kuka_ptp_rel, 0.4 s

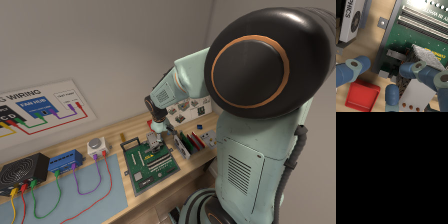R joints -8 7 123 -6 43 -69, 370 35 164, 1 -6 -100, 15 99 -5, 35, tips 0 -38 147, 16 9 146, -17 10 146. Torso joints 292. Base. Camera 43 172 697, 63 -33 -70, -47 -88 0

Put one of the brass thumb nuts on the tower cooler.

PTP_REL {A1 11.68, A2 -0.34, A3 6.41, A4 -3.71, A5 -6.71, A6 5.78}
GRIP(11.9)
SET_thumb({thumb_x 0.0, thumb_y 10.0, thumb_z -2.7})
SET_index({index_x -9.8, index_y -6.0, index_z -5.1})
SET_middle({middle_x 11.2, middle_y -6.1, middle_z -4.9})
